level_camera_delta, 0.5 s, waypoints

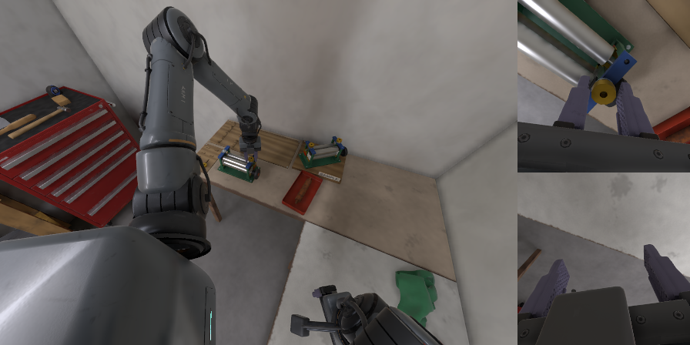R 154 511 -28, 0 100 0, 15 0 -99, 94. L -38 632 578, 0 100 0, 100 0 6, 34. Base. Head 82 52. Camera 754, 0 79 61, 100 0 0

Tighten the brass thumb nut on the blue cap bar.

R500500500 L500500500500377500500 B500500500 E499500
